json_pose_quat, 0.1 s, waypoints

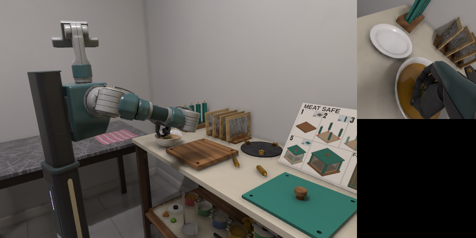R 502 7 45, 0 0 -100, 97 -24 0, 0, tips 18 39 106, 20 52 108, 7 44 65, -10 41 58, -22 41 52. Base. Camera -413 -911 476, 73 64 -24, 64 -76 -5
{"arm": {"position": [0.502, 0.007, 0.045], "rotation": [0.001, -0.787, -0.617, -0.001], "gripper": 0.000, "thumb": [0.018, 0.039, 0.106], "index": [0.020, 0.052, 0.108], "middle": [0.007, 0.044, 0.065], "ring": [-0.010, 0.041, 0.058], "little": [-0.022, 0.041, 0.052]}, "base": [0.000, 0.000, 0.000]}

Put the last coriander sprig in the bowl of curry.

{"arm": {"position": [0.502, 0.007, 0.063], "thumb": [0.018, 0.037, 0.106], "index": [0.020, 0.056, 0.108], "ring": [-0.009, 0.040, 0.058], "little": [-0.021, 0.041, 0.052]}, "base": [0.000, 0.000, -0.001]}
